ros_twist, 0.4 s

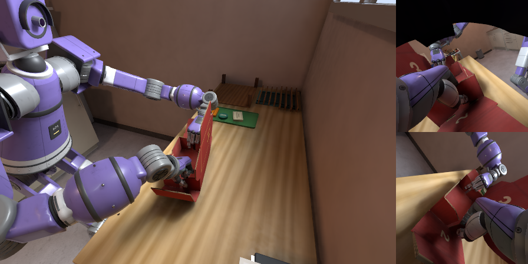R 562 -66 868, 28 0 -96, 1 100 0, 0, tips 15 39 123, 16 59 125, 7 46 63, -10 43 55. L 531 146 854, -18 -29 -94, 16 93 -32, 0, tips 17 -41 123, 16 -53 125, 6 -45 63, -10 -43 55. Base. Camera 691 -450 1372, -16 79 -59, 98 19 -2

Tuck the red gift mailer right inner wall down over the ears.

right_twist: {linear: {x: 0.000, y: 0.000, z: 0.010}, angular: {x: 0.00, y: 0.00, z: 0.00}}
right_gripper: {position: 0.007}
right_thumb: {thumb_x: 0.000, thumb_y: -0.011, thumb_z: 0.001}
right_index: {index_x: -0.001, index_y: 0.002, index_z: 0.003}
right_middle: {middle_x: 0.000, middle_y: -0.005, middle_z: 0.015}
right_ring: {ring_x: 0.000, ring_y: -0.005, ring_z: 0.020}
left_twist: {linear: {x: 0.000, y: 0.000, z: 0.000}, angular: {x: 0.00, y: 0.00, z: 0.00}}
left_gripper: {position: 0.000}
left_thumb: {thumb_x: 0.000, thumb_y: 0.000, thumb_z: 0.000}
left_index: {index_x: 0.000, index_y: 0.000, index_z: 0.000}
left_middle: {middle_x: 0.000, middle_y: 0.000, middle_z: 0.000}
left_ring: {ring_x: 0.000, ring_y: 0.000, ring_z: 0.000}
cmd_vel: {linear: {x: 0.000, y: 0.000}, angular: {z: 0.000}}
